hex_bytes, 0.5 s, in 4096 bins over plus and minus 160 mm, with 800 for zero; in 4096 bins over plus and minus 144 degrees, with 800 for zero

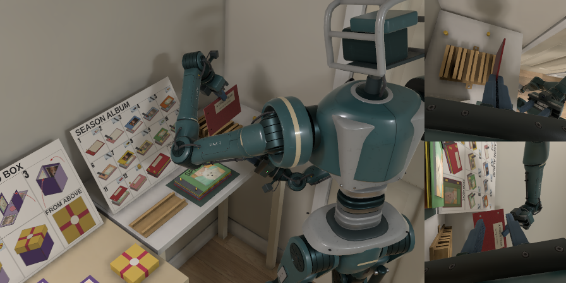R 98 1040 1282, -86 -39 34, 19 -85 -49, 40. L 33 930 1438, 44 83 33, 72 -11 -69, 2. Base. Camera 1155, 0 62 79, 100 0 0

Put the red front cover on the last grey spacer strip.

6FA8DB82D70181E7739EC3F3B3651F76789D804FFF800800800
